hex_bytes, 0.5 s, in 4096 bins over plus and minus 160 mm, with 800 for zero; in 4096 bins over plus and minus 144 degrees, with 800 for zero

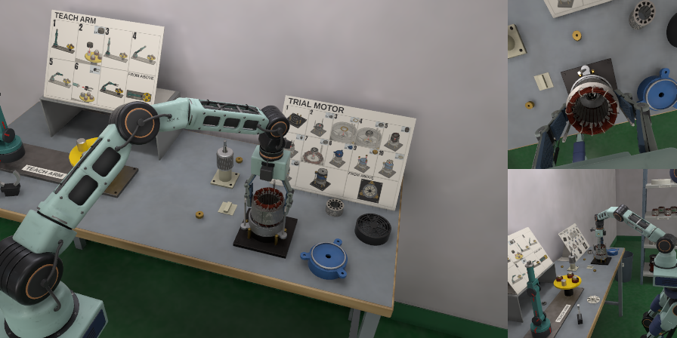R 71 936 1004, 1 100 0, 96 -1 -28, 95. Base. Camera 1057, 2 63 78, 100 -3 0

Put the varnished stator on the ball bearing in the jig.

8008048CF800800800637800800800
